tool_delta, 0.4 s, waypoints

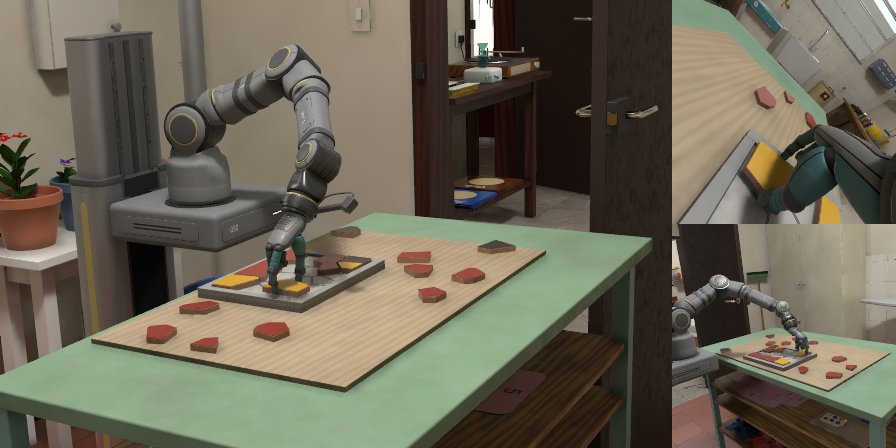R -105 509 1715, -1 100 -1, -65 -2 -76, 29, tips 13 10 105, 13 65 105, 6 38 53. Base. Camera 552, -1 23 97, 100 4 0

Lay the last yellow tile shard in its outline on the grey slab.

R502500503500500500485t500513498i501488498m500500500 B500500500
